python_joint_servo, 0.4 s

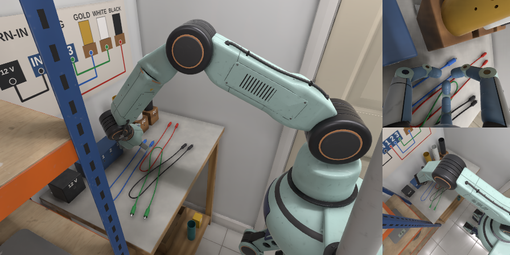R joints -11 50 84 122 -49 6, 596 -42 42, 20 -60 -77, -70 -64 31, 20, tips 0 -18 132, 16 9 132, -16 9 133. Torso joints 276. Base. Camera 92 530 627, 35 -74 -57, -91 -42 0
arm.servo_j([-0.185, 0.880, 1.462, 2.123, -0.860, 0.111])
arm.gripper.move(0.020)
arm.move_thumb(0.000, -0.018, 0.132)
arm.move_index(0.016, 0.009, 0.132)
arm.move_middle(-0.016, 0.009, 0.133)
torso.move(0.276)
base.move(0.000, 0.000, 0.000)

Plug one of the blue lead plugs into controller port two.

arm.servo_j([-0.167, 0.894, 1.440, 2.133, -0.860, 0.093])
arm.gripper.move(0.021)
arm.move_thumb(0.000, -0.018, 0.133)
arm.move_index(0.016, 0.009, 0.133)
